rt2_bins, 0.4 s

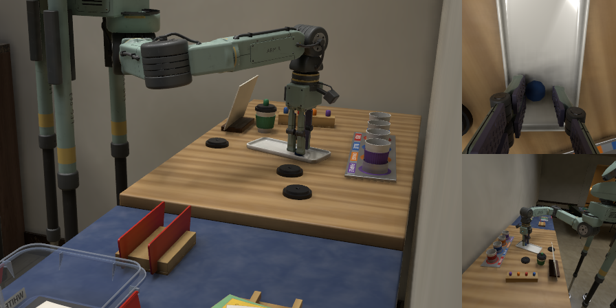R 669 -13 32, 0 0 -100, 34 94 0, 31. Base. Camera 917 -1405 445, -28 91 -30, 95 30 3

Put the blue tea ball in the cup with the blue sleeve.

0 127 127 124 128 128 128 188 128 128 128
